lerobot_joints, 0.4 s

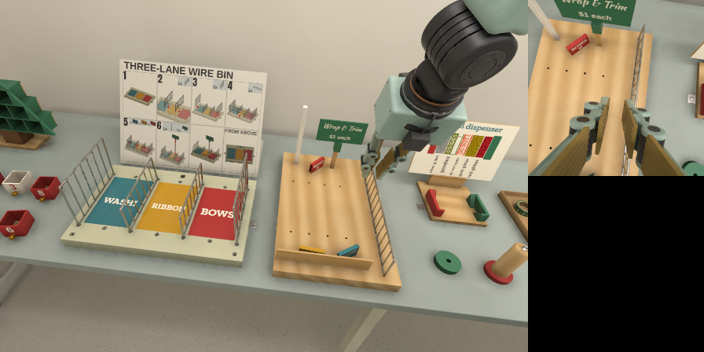R joints 3 24 135 -70 12 107, 630 -100 152, 26 -21 -94, -67 -74 -1, 21. Torso joints 143. Camera 373 439 603, 57 -46 -68, -59 -80 6
{"j1.pos": 3.1, "j2.pos": 24.4, "j3.pos": 135.4, "j4.pos": -70.4, "j5.pos": 12.3, "j6.pos": 107.3, "grip.pos": 12, "t1.pos": 142.9}

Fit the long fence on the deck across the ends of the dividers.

{"j1.pos": 6.3, "j2.pos": 27.8, "j3.pos": 137.7, "j4.pos": -94.9, "j5.pos": 11.4, "j6.pos": 129.5, "grip.pos": 12, "t1.pos": 142.9}
